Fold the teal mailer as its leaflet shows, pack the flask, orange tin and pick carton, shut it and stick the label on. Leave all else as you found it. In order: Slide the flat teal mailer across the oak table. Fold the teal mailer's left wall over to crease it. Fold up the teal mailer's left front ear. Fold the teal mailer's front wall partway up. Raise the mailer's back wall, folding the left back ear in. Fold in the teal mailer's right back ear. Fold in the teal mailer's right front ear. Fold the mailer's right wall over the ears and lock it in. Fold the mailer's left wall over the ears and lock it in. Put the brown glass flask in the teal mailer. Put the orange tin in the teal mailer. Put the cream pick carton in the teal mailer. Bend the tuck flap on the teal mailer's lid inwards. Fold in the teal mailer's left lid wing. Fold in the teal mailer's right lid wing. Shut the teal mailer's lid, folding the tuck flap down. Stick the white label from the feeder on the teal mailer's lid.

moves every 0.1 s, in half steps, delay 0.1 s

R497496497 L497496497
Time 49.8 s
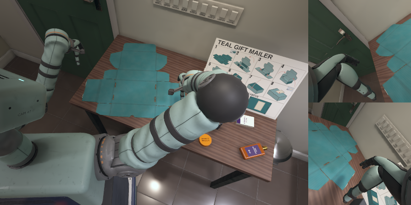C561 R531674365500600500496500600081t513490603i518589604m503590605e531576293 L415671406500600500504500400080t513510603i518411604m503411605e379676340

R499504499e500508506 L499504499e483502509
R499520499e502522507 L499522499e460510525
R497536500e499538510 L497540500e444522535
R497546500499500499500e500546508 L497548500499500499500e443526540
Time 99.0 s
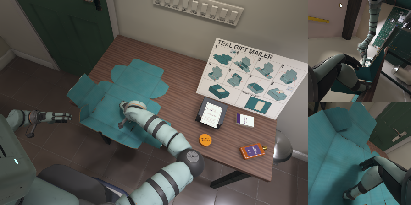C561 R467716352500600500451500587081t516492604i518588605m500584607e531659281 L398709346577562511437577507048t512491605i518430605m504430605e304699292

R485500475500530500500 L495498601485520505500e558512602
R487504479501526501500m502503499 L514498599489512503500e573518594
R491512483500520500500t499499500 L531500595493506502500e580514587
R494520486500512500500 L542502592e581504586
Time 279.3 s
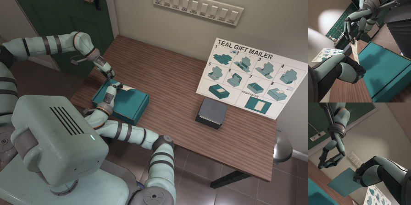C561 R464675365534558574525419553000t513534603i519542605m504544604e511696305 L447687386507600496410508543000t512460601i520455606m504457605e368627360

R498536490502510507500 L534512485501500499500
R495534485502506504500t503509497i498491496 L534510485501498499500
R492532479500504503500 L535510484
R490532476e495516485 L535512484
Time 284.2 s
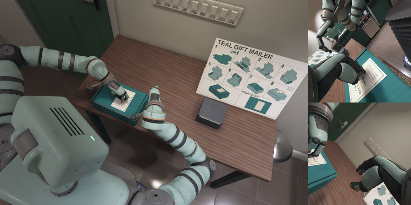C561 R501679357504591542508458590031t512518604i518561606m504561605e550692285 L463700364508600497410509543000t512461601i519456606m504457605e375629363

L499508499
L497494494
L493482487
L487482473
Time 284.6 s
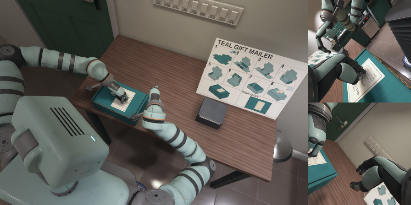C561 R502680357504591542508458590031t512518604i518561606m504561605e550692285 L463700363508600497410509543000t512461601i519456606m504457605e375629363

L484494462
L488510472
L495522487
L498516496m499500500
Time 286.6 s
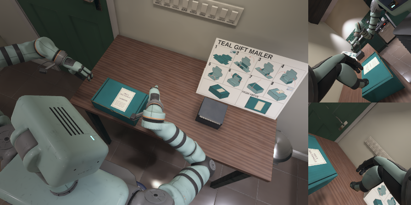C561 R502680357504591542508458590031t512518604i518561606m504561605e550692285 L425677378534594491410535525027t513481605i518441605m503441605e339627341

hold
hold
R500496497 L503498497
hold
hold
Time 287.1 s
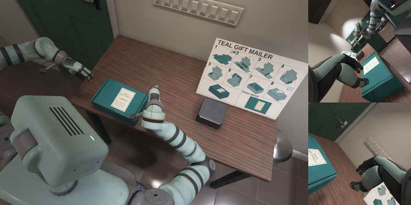C561 R501680357504591542508458590031t512518604i518561606m504561605e550692285 L425677378534594491410535525026t513480605i518441605m503441605e339627341

hold
hold
hold
hold
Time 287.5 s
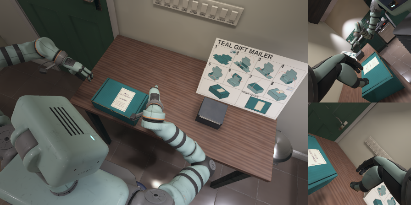C561 R501680357504591542508458590031t512518604i518561606m504561605e550692286 L425677377534594491410535525026t513480605i518441605m503441605e339627341

hold
hold
hold
hold
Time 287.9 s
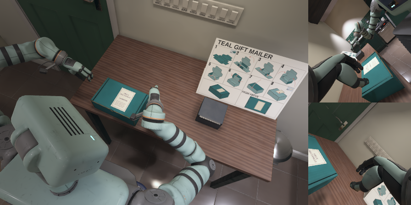C561 R501680357504591542508458590031t512518604i518561606m504561605e550692285 L425677378534594491410535525026t513480605i518441605m503441605e339627341

done
